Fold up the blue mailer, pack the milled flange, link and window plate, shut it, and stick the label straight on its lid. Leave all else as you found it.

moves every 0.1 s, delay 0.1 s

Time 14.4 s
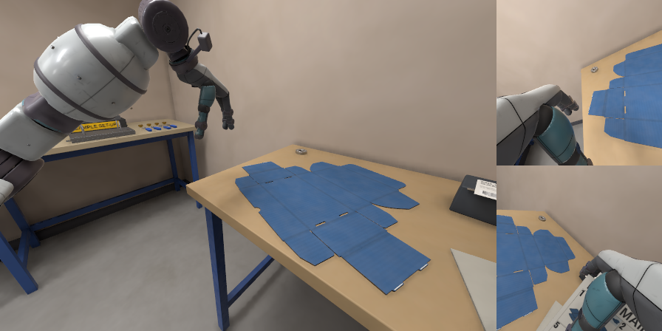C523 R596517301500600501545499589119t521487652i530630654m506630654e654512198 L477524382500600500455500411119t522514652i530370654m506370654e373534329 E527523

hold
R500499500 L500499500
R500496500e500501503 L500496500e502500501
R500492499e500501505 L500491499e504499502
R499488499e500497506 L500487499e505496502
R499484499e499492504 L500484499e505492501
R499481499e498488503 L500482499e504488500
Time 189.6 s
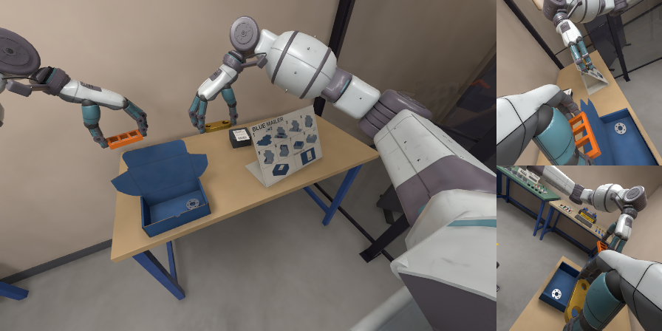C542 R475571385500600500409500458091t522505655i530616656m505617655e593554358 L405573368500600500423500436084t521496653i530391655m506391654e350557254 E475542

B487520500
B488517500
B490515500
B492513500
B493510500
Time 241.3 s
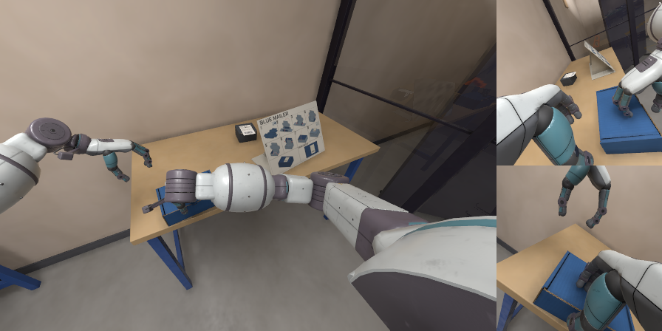C542 R433641357496600507451492587055t521520653i529594654m505596654e562610345 L391615375520598502440514421066t522486653i530398655m506400655e349575245 E475542

R498467500499498499500t500502500i501501501m500499501 L477474468507484494500t500491500i500511500m500511500e482491440
R515460496499493499500t500506500i500492500m500494500 L486484478504490496500t500491500i500511500m500505500
R531468492499488499500t500510500i500488500m500490500e534479509 L496495491t500490500i500506500m500505500
R544476492499485499500t500511500i500488500m500489500e551478506 Lt500499499m500502499
R550479492498483499500t500511500i500489500m500489500e560477501 Lt501489497i500509497m500508498
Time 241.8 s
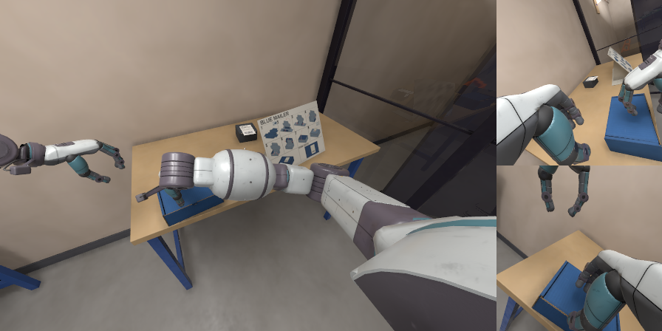C542 R437627355497600506442493581047t521524653i530591655m506592655e565603350 L382605363526595516460526412038t522472653i530415655m506413655e342572222 E475542

R551481489498482499500t500510500i500489500m500489500e563475496 Lt500499500i500501500m500502500
R550481487498481498500t500510500i500489500m500489500 Lt500497500i500502500
R551480486498481498500t500510500m500494500 Lt500490498i500506499m500502500
R551480487497481499500t500504500i500494499m500494499 Lt499501500i500498500m500499500
R551481488497482499500t500504499 Lt499503501
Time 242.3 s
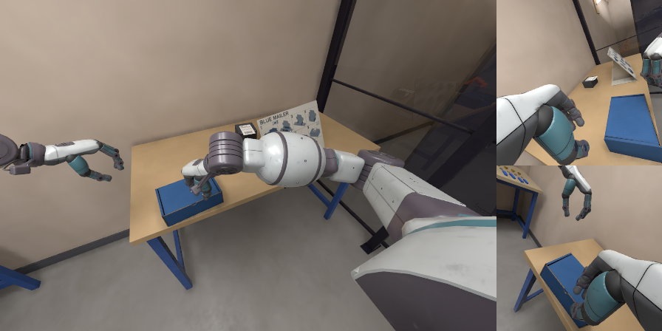C542 R465615348498600504417496556012t521542654i530574655m506575655e604586345 L382605363526595516460526412022t522462651i530422653m506418654e341572221 E475542

R552481489497482498500t500504499i500495499m500497499
R551481489497481498500t500501500i500499500m500499500
R547482489498483499500t500501500i500499500m500499500
R530488492498489499500t501506498i500496499m500497499
Rt500501500i500501500m499500500
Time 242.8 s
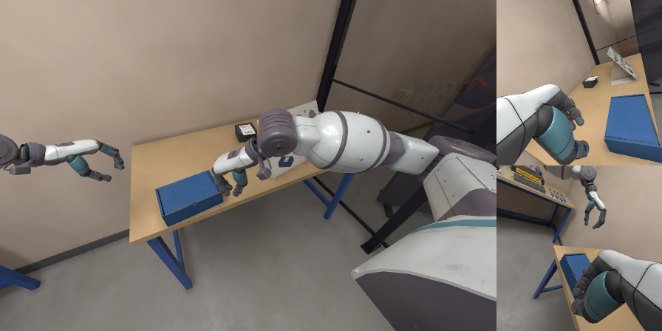C542 R489606342499600502404499529006t521544653i530570654m506572654e627571334 L382605363526595516460526412031t521468653i530416654m506416654e341572221 E475542

Rm500501500
hold
hold
Rt500499500
R502500499 L502499499
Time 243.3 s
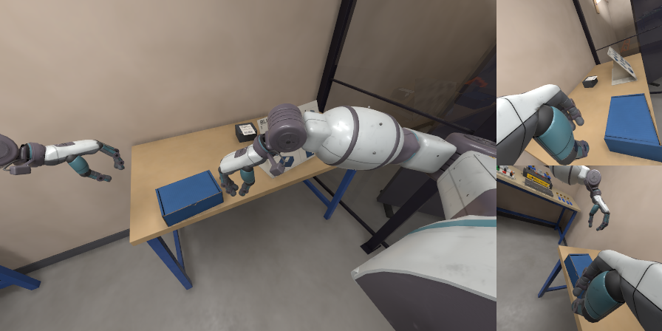C542 R492605341500600500403500525006t521545653i530571654m506572654e630569333 L382606363526595516460526412031t521468653i530416654m506416654e341572221 E475542

R502501500
hold
hold
L500500500
hold
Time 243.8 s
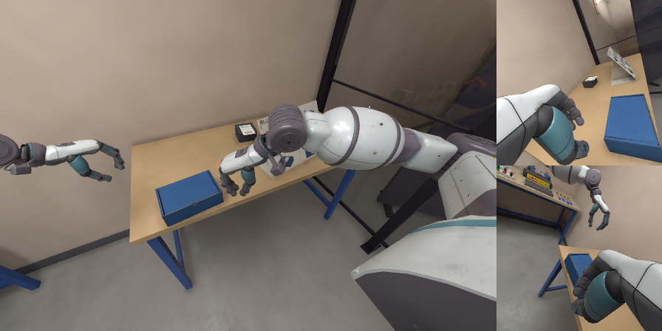C542 R492605341500600500403500525006t521544653i530571654m506572654e630569332 L383606363526595516460526412031t521468653i530416654m506416654e341572221 E475542

L501499501
L504500503501500499500
L510501508502500498500e501500505
L517502514503500496500e501499509
L524501520504499495500e502499514
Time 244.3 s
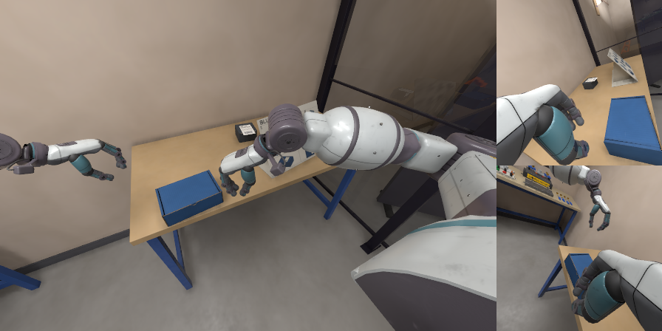C542 R492605341500600500403500525006t521544653i530571654m506572654e630569333 L385606364528595517460527412031t521468653i530416654m506416654e341572222 E475542

L530502523505499493500e504500517
L535501527507499492500e505499520
R500500500 L539501530508499491500e506498523
L543503531507498490500e507498526
L544502533507496490500e508496528
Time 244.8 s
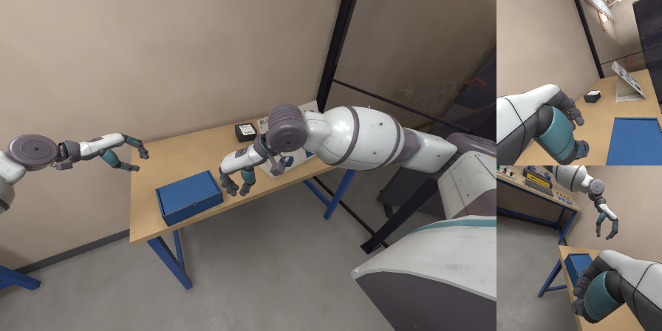C542 R492605341500600500403501525006t521544653i530571654m506572654e630569333 L404606380541587528467542416031t521468653i530416654m506416654e344571235 E475542

L545502534508495490500e509495530
L545503533508494490500e510494532
L543505531507493490500e511492532
L539505529507492491500e513489532
L534506527507492492500e514487532
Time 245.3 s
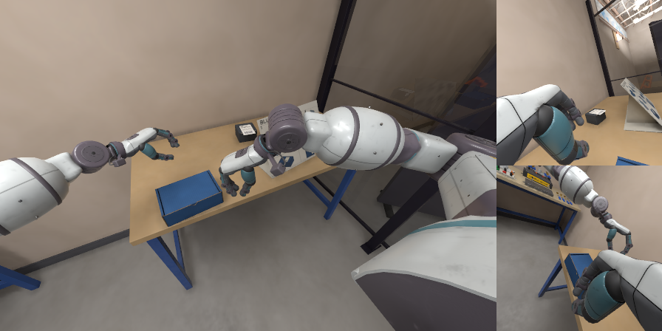C542 R492605341500600500403500525006t521544653i530571654m506572654e630569332 L428607397552574542484557419031t521468653i530416654m506416654e350567252 E475542

L529508525507491493500e514486532
L523512523506490494500e515485532
L517511521505489496500e515482530
L512509518505489497500e515482528
L508510515505489499500e515483526
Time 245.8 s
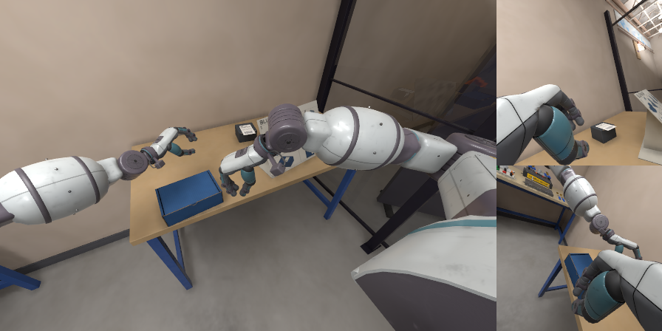C542 R492605341500600500403500525006t521544653i530571654m506572654e630569332 L441611411551563558504566425031t521468653i530416654m506416654e358560268 E475542

L503509513504489500500e515483523
L500507511504490500500e514483520
L497507508504491501500e512486518
L497507506503493502500e510489515
L496503505502494502500e508490511
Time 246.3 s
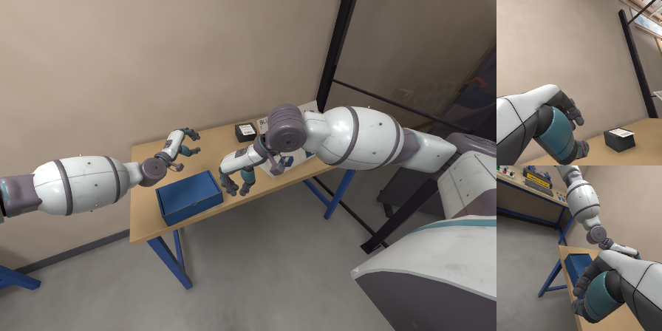C542 R492605341500600500403501525006t521544653i530571654m506572654e630569333 L442615417542558570516571431031t521468653i530416654m506416654e364554277 E475542

L496501504502495501500e507491508
Le504495506
hold
hold
hold
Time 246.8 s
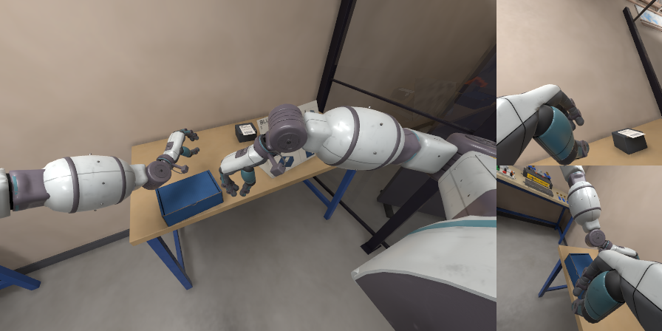C542 R492605341500600500403500525006t521544653i530571654m506572654e630569332 L440616418536557574520573434031t521468653i530416654m506416654e366551280 E475542

hold
hold
hold
L500500501
L499500501
hold
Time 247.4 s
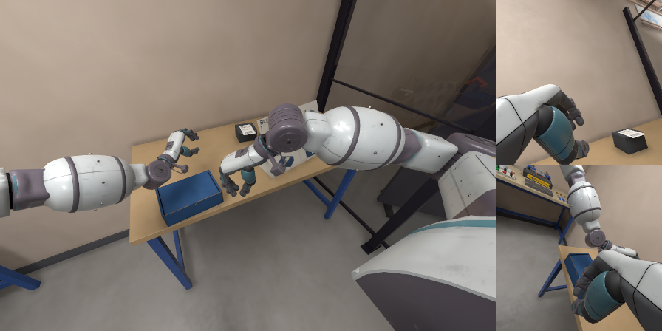C542 R492605341500600500403500525006t521544653i530571654m506572654e630569332 L440615418536557574520573434031t521468653i530416654m506416654e366551280 E475542

hold
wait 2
B501497500
B503492500
L501501501 B505487500
B506483500
